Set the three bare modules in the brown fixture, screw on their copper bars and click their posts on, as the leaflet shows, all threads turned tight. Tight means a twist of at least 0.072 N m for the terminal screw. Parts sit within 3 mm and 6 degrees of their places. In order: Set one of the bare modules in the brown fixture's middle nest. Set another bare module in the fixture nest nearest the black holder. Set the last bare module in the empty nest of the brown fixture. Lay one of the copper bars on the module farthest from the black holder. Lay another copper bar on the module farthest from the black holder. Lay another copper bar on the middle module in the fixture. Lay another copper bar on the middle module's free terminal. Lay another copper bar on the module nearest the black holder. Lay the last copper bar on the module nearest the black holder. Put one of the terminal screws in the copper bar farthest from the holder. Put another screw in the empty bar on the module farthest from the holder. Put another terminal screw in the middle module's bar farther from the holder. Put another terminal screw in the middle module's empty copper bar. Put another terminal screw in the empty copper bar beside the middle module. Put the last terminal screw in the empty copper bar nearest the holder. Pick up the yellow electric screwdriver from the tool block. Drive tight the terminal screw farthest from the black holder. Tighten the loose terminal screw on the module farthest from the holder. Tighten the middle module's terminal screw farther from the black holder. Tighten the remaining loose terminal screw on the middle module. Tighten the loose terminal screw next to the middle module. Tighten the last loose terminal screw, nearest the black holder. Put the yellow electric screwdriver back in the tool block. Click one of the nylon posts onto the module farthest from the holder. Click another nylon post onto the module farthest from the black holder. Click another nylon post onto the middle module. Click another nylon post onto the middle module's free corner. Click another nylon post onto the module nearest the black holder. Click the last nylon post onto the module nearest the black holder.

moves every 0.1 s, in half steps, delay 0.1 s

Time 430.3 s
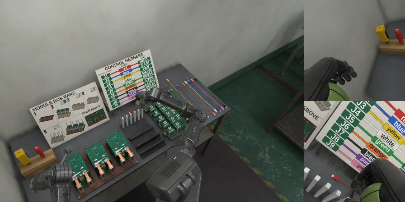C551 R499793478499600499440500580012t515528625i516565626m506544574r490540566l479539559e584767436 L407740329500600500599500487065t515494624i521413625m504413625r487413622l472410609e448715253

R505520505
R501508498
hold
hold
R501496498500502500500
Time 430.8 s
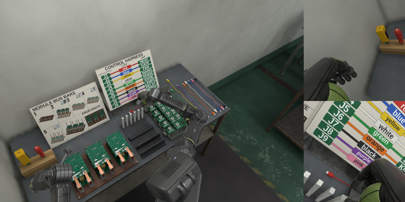C551 R501797482500600500443500582012t515528625i516565626m506544574r490540566l479539559e585767435 L407740329500600500599500487065t515494624i521413625m504413625r487413622l472410609e448715253

hold
hold
R503506495500498500500t500504499i500496499
R504518493t500508498i500492498m500500498r500500498l500500499
R504530493500498500500t500504499i500497499m499500500r500500499l501500500
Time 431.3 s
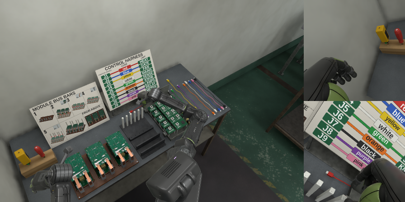C551 R501798482500600500443500582009t515529624i516563625m506544574r490540566l479539559e586768435 L407740329500600500599500487065t515494624i521413625m504413625r487413622l472410609e448715253

R503534495t500506499i500495499m500500499r500500498l500500499
R501530498t499497501i499504501m500500502r500500501l500500501
R501522498l500500501
R501510498m500500501e501508498
R501502496
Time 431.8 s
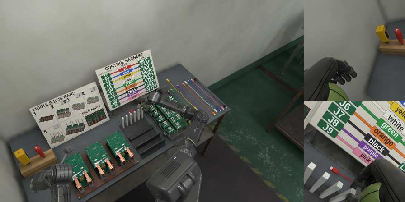C551 R502806481501600500442501582007t515532624i515563625m506543575r490540566l478539559e587769434 L407740329500600500599500487065t515494624i521413625m504413625r487413622l472410609e448715253

Rt500499500
R501496498t500505500i500496500
hold
Ri500496500
Rt500504500i500495500
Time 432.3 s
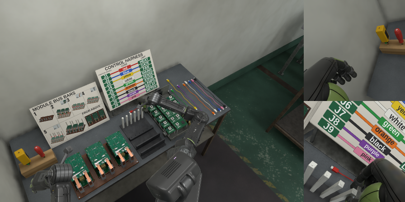C551 R502807481500600500442501582003t515534624i515561625m506543574r490540566l479539560e587769434 L407740329500600500599500487065t515494624i521413625m504413625r487413622l472410609e448715253

Rt500504500
Rt500502499i500498499
Rt501507497i501494497m500500498r500500498l500500499
Rt502511496i502489496m500500497r500500497l501500497
Rt502512496i502488496
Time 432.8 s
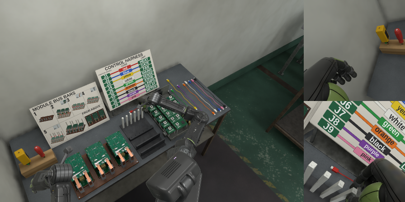C551 R502807481500600500442501582000t515536624i516558625m506544573r490540565l478539559e587769434 L407740329500600500599500487065t515494624i521413625m504413625r487413622l472410609e448715253

Ri502489496m500500497r500500497
Rt501512496i502489496m500500497r500500497l501500497
Rm500500497
Rm500500497r500500497
Rm500500497r500500497l500500498
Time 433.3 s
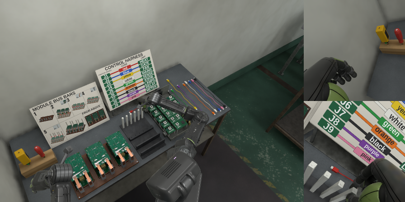C551 R502807481500600500442501582000t515536624i516557625m506544569r490540561l479539555e587769434 L407740329500600500599500487065t515494624i521413625m504413625r487413622l472410609e448715253

hold
Rt502512496m500500497r500501497l500501498
hold
hold
Rm500501498r499501499l500501499
hold
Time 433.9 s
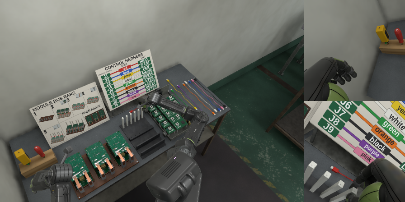C551 R502807481500600500442501582000t515536624i516557625m506545564r490541557l479541552e587769434 L407740329500600500599500487065t515494624i521413625m504413625r487413622l472410609e448715253

R500496498
Rm500500499r500502499l500501499
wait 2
R501484498
R501472496
R501460494
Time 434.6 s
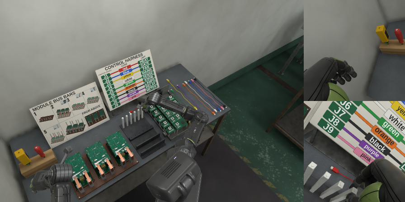C551 R502805481500600500442500582000t515536624i516557625m506545563r490543556l478542551e587768434 L407740329500600500599500487065t515494624i521413625m504413625r487413622l472410609e448715253

R504454491
R505440478
R503430462500502500500e493500504
R485432444e482494510
R463440431
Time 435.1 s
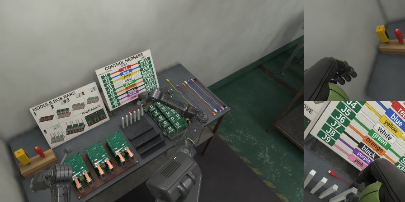C551 R502792477500600500443500582000t515536624i516557625m506545563r490543556l478542551e586768435 L407740329500600500599500487065t515494624i521413625m504413625r487413622l472410609e448715253

R445450423
R436460421
R434466421
R432466422
R429470425
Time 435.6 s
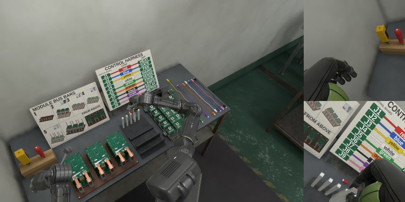C551 R486779455500600500443500582000t515536624i516557625m506545563r490543556l478542551e571753443 L407740329500600500599500487065t515494624i521413625m504413625r487413622l472410609e447715253

R425478427
R419486429
R416492434
R414496434e405434492
R414496434
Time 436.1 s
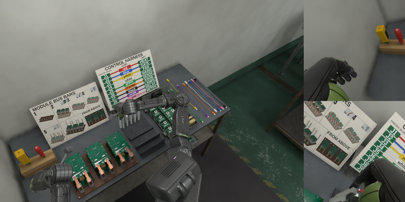C551 R464776437501600500443500582000t515536624i516557625m506545563r490543556l478542551e546735444 L407740329500600500599500487065t515494624i521413625m504413625r487413622l472410609e448715253

R417494436
R417496436
R415496436t503512496
R414496434
R414496434e406476450
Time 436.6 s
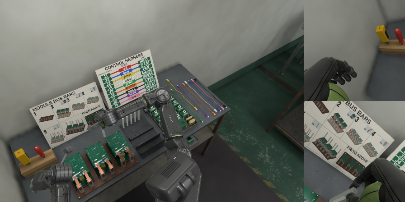C551 R442775421501600500443500582000t515536624i516557625m506545563r490543556l478542551e525726438 L407740329500600500599500487065t515494624i521413625m504413625r487413622l472410609e448715254

R415496436e408480444
R417496436e413488438
R417498436e414498434
R415496436e417504429
R415496436e422506422
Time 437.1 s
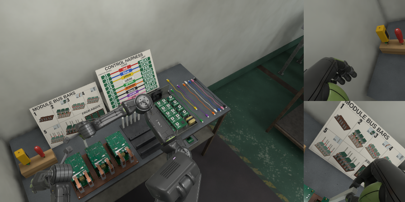C551 R419775404501600500443500582000t516536624i516557625m506545563r490543556l478542551e500722422 L407740329500600500599500487065t515494624i521413625m504413625r487413622l472410609e448715254

R417498436e426510415
R420496439
R432498448
R445500460
R463506474
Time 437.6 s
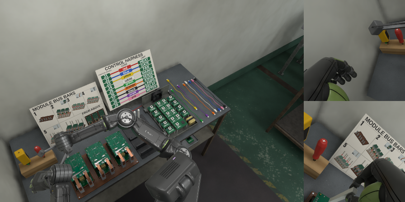C551 R396775388501600500443500582000t516536624i516557625m506545563r490543556l478542551e481725400 L407740329500600500599500487065t515494624i521413625m504413625r487413622l472410609e448715254

R480510484
R492504494
R500500500
hold
hold
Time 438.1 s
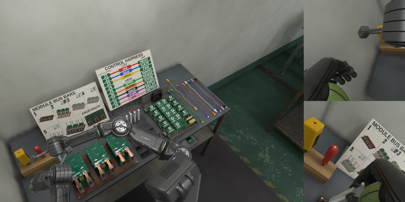C551 R390777384500600500443500582000t516536624i516557625m506545563r490543556l478542551e477728392 L407740329500600500599500487065t515494624i521413625m504413625r487413622l472410609e448715253

hold
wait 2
R505498503
hold
hold
R502496500
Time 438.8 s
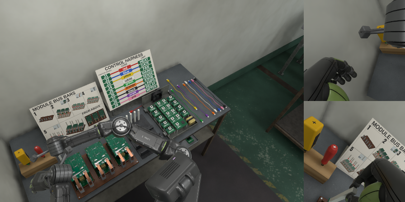C551 R390777384500600500443500582000t516536624i516557625m506545563r490543556l478542551e477728393 L407740329500600500599500487065t515494624i521413625m504413625r487413622l472410609e448715253

hold
R504498499
R504500499502502501500
R504502499505502503500
R506502499507502502500
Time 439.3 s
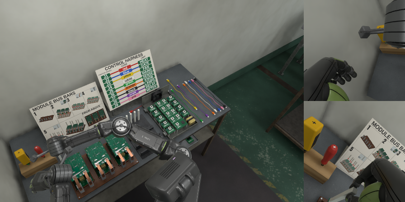C551 R390777384500600501444499583000t516536624i516557625m506545563r490543556l478542551e477728393 L407740329500600500599500487065t515494624i521413625m504413625r487413622l472410609e448715253

R506502501505502503500
R504504501
R505504503
hold
hold
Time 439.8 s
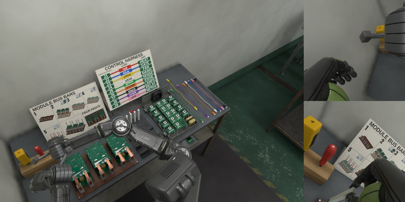C551 R391779384498600504445495583000t516536624i516557625m506545563r490543556l478542551e477728394 L407740329500600500599500487065t515494624i521413625m504413625r487413622l472410609e448715253

hold
R502500501
R503504503
R503506505
R503506503
R504506501
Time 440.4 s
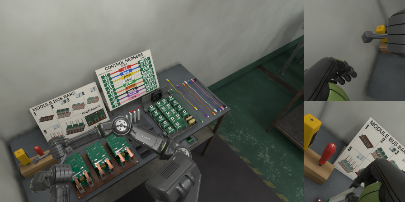C551 R391780385498600504445495583000t516536624i516557625m506545563r490543556l478542551e477729394 L407740329500600500599500487065t515494624i521413625m504413625r487413622l472410609e448715253

R504508501
R502506501
R502504500
hold
hold
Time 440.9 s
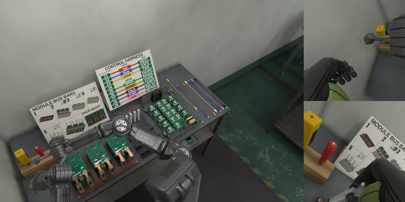C551 R391782385498600504445495583000t516536624i516557625m506545563r490543556l478542551e477730395 L407740329500600500599500487065t515494624i521413625m504413625r487413622l472410609e448715253

hold
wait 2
R504498499500498500500
hold
R502498500500498502500
Rt501509497i501492497
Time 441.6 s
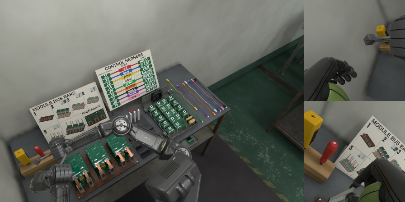C551 R391783385498600504444495583000t516536624i516557625m506545563r490543556l478542551e477730395 L407740329500600500599500487065t515494624i521413625m504413625r487413622l472410609e448715253

Rt500503499i500497499
Rt500499500i500501500
Rt500497500i500503500
Rt500495500i500505500
Rt500493500i499506500m500499505r500498504l500498504
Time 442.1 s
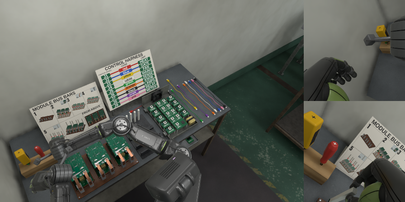C551 R391783385497600504443495582003t515535624i516559625m506545563r490543556l478542551e478730395 L407740329500600500599500487065t515494624i521413625m504413625r487413622l472410609e448715253

Rt500495500m500499504r500499503l500499503
Rm500499508r500498507l501498506
Rr500500504l500499503
R504500499r500500504l500500502
Rm500500502r500500502l500500502
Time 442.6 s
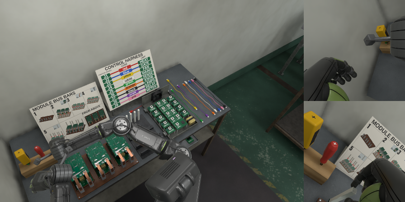C551 R391783385497600504443495582011t515529624i515565625m507543570r490541562l479539556e478730395 L407740329500600500599500487065t515494624i521413625m504413625r487413622l472410609e448715253

Rm500500502r500500502
Rm500500502
Rm500500502r500500502l500500502
Rr500499501
R502496501r500499501
R502488500r500499501l501500501
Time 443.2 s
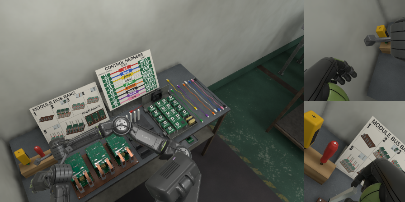C551 R391783385497600504443495582011t515528624i515565625m507543574r490541565l478539559e478730395 L407740329500600500599500487065t515494624i521413625m504413625r487413622l472410609e448715253

R504476499
R503462497e502480489
R507456494
R512468483
R519490477
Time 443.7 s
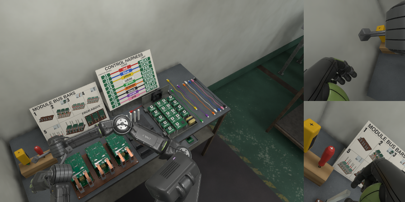C551 R392775383497600504443495582011t515528624i515565625m507543574r490540566l479539560e479725394 L407740329500600500599500487065t515494624i521413625m504413625r487413622l472410609e448715253

R514506482
R507514494
R502516500
R502514500
R504512499
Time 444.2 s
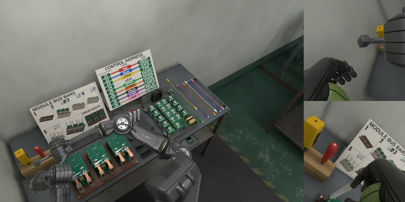C551 R394778381497600505443494582011t515528624i515565625m507543574r490540566l479539560e478726395 L407740329500600500599500487065t515494624i521413625m504413625r487413622l472410609e448715253

R504514499
Ri499502501
hold
R502514501i499504501
Ri499504501
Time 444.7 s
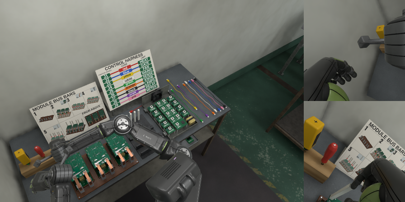C551 R394778381496600505444494582010t515528624i515563625m507543574r490540566l479539560e478726395 L407740328500600500599500487065t515494624i521413625m504413625r487413622l472410609e448715254

Ri499505501
R504516499
R504518499i499505502
hold
hold
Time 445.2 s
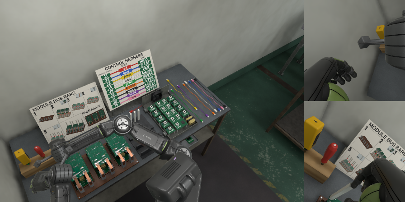C551 R394778381495600505444493582011t515528624i515565626m507543574r490540566l479539560e478727395 L408740328500600500599500487065t515494624i521413625m504413625r487413622l472410609e448715254

hold
R502518501
hold
R502508501
R502498501
R495492514
R488490526t500501500i500502500
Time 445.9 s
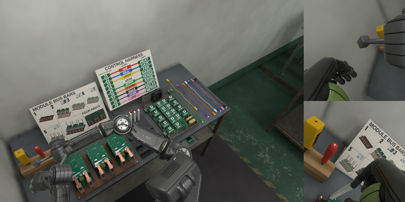C551 R393777381497600505443494582012t515528624i515567626m507543574r490540566l479539560e478726394 L407740329500600500599500487065t515494624i521413625m504413625r487413622l472410609e448715254

R493504520i501498499
R500522508i501496499
R503530503
R502524501
R502512500
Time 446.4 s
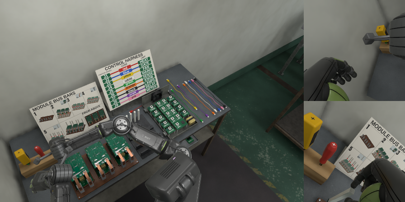C551 R391782385497600504443495582010t516529624i516565626m507543574r490540566l479539560e478730395 L407740329500600500599500487065t515494624i521413625m504413625r487413622l472410609e448715253

R502504500
Re498496492
hold
hold
Rt499503501i500495500
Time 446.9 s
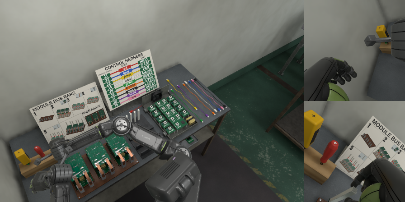C551 R391783385497600504443495582010t516529624i516564626m507543574r490540566l479539560e478729395 L407740329500600500599500487065t515494624i521413625m504413625r487413622l472410609e448715253

hold
Rt499504500i500494500
Rt500506500i500494500
Rt500506500i500499500
hold
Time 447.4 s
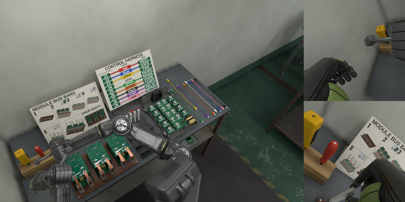C551 R391783385497600504443495582002t515534625i516559626m507543574r490540566l479539560e478729395 L407740329500600500599500487065t515494624i521413625m504413625r487413622l472410609e448715253

Ri500498499
Rt501506498i502489497r500500499l500500499
Rt502511496i503483495m500500497r500500497l500500497
Rt502515494i504480493
Ri503481493m500500497r500500497
R503496497t501516494i502482493m500500497r500500497l501501498
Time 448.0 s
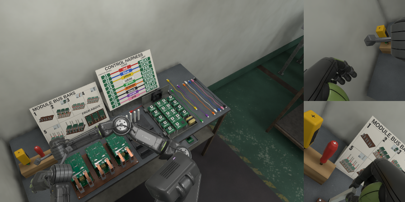C551 R391783385497600504443495582000t516537624i518557626m507543571r490540563l479539557e478729395 L407740329500600500599500487065t515494624i521413625m504413625r487413622l472410609e448715253

R501492498m500500497r500500497l501501498
Rm500500497r500500497l501501498
R504490499m500500497r500500497l500500498
hold
Rm500500497r500501497l500500498
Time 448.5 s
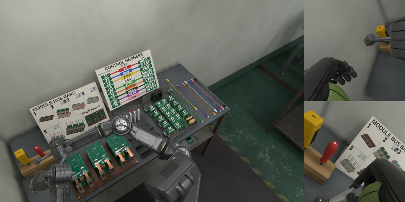C551 R391783385497600504443495582000t515537624i516557626m507543567r490540559l479540554e478729395 L407740329500600500599500487065t515494624i521413625m504413625r487413622l472410609e448715253

hold
Rt502516494m500500497l500501498
Rt501512496i502487496
R504496499t501504499i501496499m500500501l500500501
R504500499t500499500i500501500r500500501
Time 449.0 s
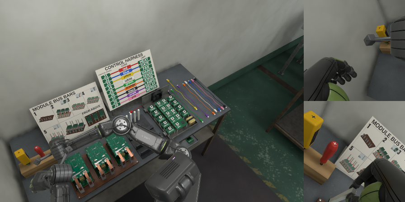C551 R391783385497600504443495582000t515536625i516558626m507544564r491541557l478541552e478729395 L407740329500600500599500487065t515494624i521413625m504413625r487413622l472410609e448715253

Rt500497500i500503500
Rt500495500i499505500
Rt500492500i499508499m500499503r500499504l500499502
Rt500494500m500498504l501498503
Ri500503499m499500507
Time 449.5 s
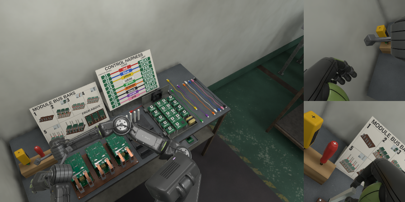C551 R391783385497600504443495582009t515530625i515564626m507543567r491540560l478540554e478729395 L407740329500600500599500487065t515494624i521413625m504413625r487413622l472410609e448715253

Rr500500502l501499503
R502500500r500500502l500500502
Rm500501502l500500502
Rr499500502
Rr499500502l500500502
Rm500500501
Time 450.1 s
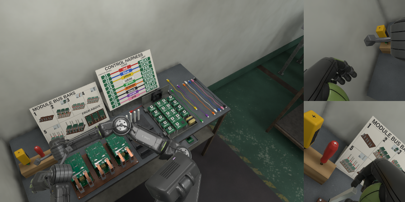C551 R391783385497600504443495582012t515528625i515566625m506543574r490540565l479539559e478729395 L407740329500600500599500487065t515494624i521413625m504413625r487413622l472410609e448715253

Rr500500502
R504492499
R504480499
R507464504
R514452509
R533458525
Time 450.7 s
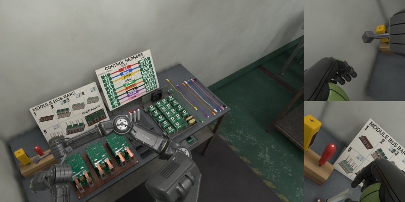C551 R392777386497600504443495582012t515528625i515566625m506543574r490540566l479539560e479726396 L407740329500600500599500487065t515494624i521413625m504413625r487413622l472410609e448715253

R558478546
R576494560498500499500e554480582
R581498565e563484582
R584498566e568490578
R583500564500500498500e571498574
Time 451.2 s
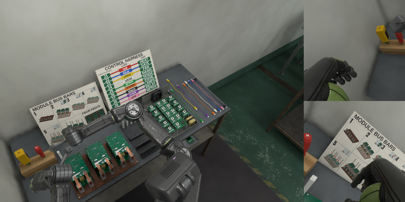C551 R411774401497600504443496582012t515528625i515566625m506543574r490540566l479539560e495721417 L407740329500600500599500487065t515494624i521413625m504413625r487413622l472410609e448715253

R583500563e572504567
R583498564500500498500e577506564
R583500563e579510557
R583500563498500499500e582514550
R583498563
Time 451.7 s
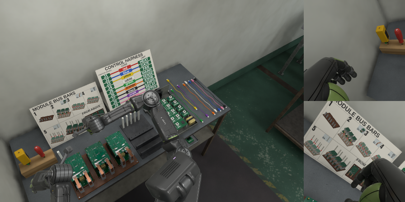C551 R433775419498600502443497582012t515528625i515566625m506543574r490540566l479539560e517723434 L407740329500600500599500487065t515494624i521413625m504413625r487413622l472410609e448715253

R581498563500500498500
R581500563
R581500563500500498500
R583498563
R582498561500500498500
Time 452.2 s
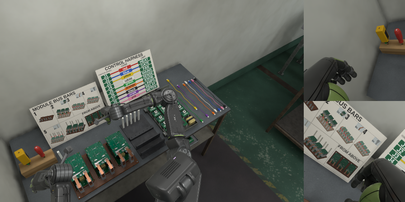C551 R455775436498600501443498582012t515528625i515566625m506543574r490540566l479539560e542733443 L407740329500600500599500487065t515494624i521413625m504413625r487413622l472410609e448715254

R582498561
R580498561500500498500
R581502563498502499500
R577508566
R572518567
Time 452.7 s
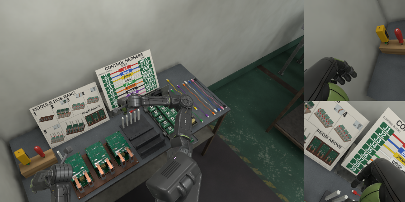C551 R477776454499600500444500583012t515528625i515566625m506543574r490540566l479539560e565748444 L407740329500600500599500487065t515494624i521413625m504413625r487413622l472410609e448715254

R566530569
R562540570e555552481
R558544570e542554480
R549550560e537542481
R538556546e531530482
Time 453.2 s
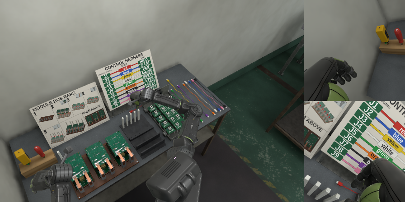C551 R492787473500600500443500582012t515528625i515566625m506543574r490540566l479539560e579762439 L407740329500600500599500487065t515494624i521413625m504413625r487413622l472410609e448715253

R525554527e521522487
R509536510
R502524500
R501506496
hold
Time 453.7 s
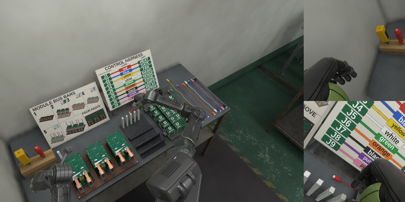C551 R495797477500600500443500582012t515528625i515566625m506543574r490540566l479539560e582765437 L407740329500600500599500487065t515494624i521413625m504413625r487413622l472410609e448715253

hold
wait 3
R499496496
hold
R499496496
hold
